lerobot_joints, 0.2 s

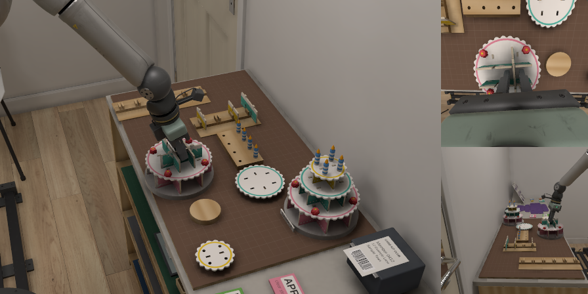R joints -3 37 -23 103 37 32 131, 598 -126 108, 26 2 -97, 9 -100 0, 20. Torso joints 530. Base. Camera 268 -1200 1004, 30 73 -62, 93 -37 1
{"j1.pos": -2.7, "j2.pos": 37.4, "j3.pos": -22.9, "j4.pos": 103.2, "j5.pos": 36.8, "j6.pos": 32.3, "j7.pos": 131.0, "grip.pos": 18, "t1.pos": 530.2, "forward.pos": 0.0, "left.pos": 0.0, "turn_left.pos": 0.0}

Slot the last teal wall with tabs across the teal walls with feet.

{"j1.pos": -4.0, "j2.pos": 35.9, "j3.pos": -24.5, "j4.pos": 102.7, "j5.pos": 35.4, "j6.pos": 34.4, "j7.pos": 132.7, "grip.pos": 18, "t1.pos": 530.3, "forward.pos": 0.0, "left.pos": 0.0, "turn_left.pos": 0.0}
